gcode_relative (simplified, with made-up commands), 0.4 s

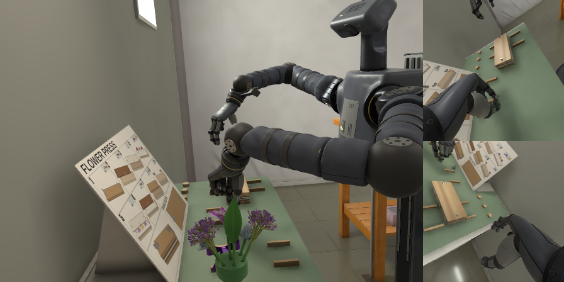R 496 -228 148, 0 0 -100, 82 57 0, 69, tips 15 5 124, 24 89 126, 6 89 126, -10 41 66, -21 39 59. L 488 206 67, 0 0 -100, -39 92 0, 2, tips 15 -35 125, 16 -60 127, 7 -44 68, -10 -41 60, -22 -40 54. Base. Camera 486 1042 423, 5 -98 -21, -100 -3 -8

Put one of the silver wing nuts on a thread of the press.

T1 G91 G1 X0.0 Y0.0 Z0.0 A0.0 B0.0 C0.0 S69.0
T2 G91 G1 X-0.2 Y0.0 Z5.6 A0.0 B0.0 C0.0 S0.0
